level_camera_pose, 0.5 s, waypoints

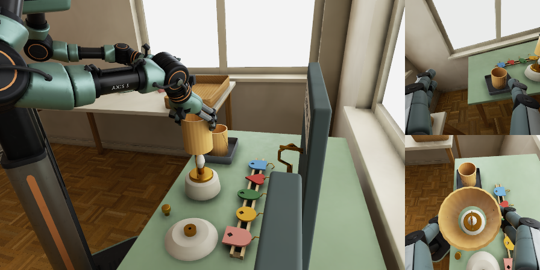R -43 322 729, 19 80 57, 95 0 -31, 83, tips 0 -54 146, 12 45 147, -12 45 147. L -159 254 1163, 91 32 -25, -35 29 -89, 126, tips 0 75 145, 12 -74 147, -12 -74 147. Base. Camera 578, -4 45 89, 100 8 0
R489581432519580557595500469083t500500500i500500500m500500500 L460563541591532475465529411126t500500500i500500500m500500500 B500500500

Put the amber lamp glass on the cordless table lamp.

R489603433519580557595500469068t500518500i500487499m500483499
